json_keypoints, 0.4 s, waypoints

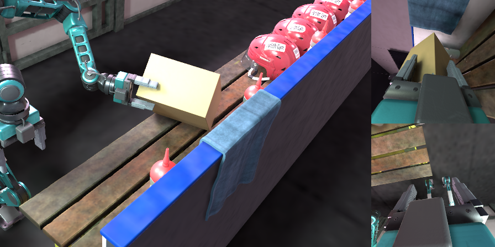R 499 4 845, 0 0 -100, 0 -100 0, 94. L 493 491 753, 89 44 -4, -1 -6 -100, 78. Camera 1118 -333 1577, -38 64 -67, 78 60 14
{"right": {"points": [498.9, 4.2, 965.3, 498.9, 61.3, 845.3, 498.9, -52.7, 845.3]}, "left": {"points": [385.4, 437.5, 757.1, 492.2, 488.0, 703.5, 493.4, 493.8, 801.6]}}

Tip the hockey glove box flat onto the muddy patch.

{"right": {"points": [498.9, 4.2, 965.2, 498.9, 61.2, 845.2, 498.9, -52.8, 845.2]}, "left": {"points": [400.9, 385.4, 689.8, 508.5, 442.1, 645.2, 512.9, 424.9, 741.6]}}
